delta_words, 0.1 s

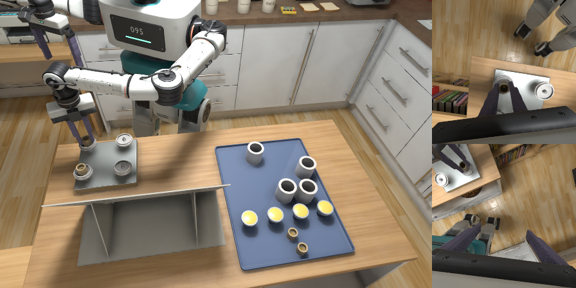R -529 605 917, 0 100 0, -93 0 35, 128. L -415 747 662, 0 100 0, 89 0 46, 28. Base. Camera 837, 3 75 66, 100 -5 0

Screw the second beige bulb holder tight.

R near 1 L down 3 cw 1 close 10 B500500500
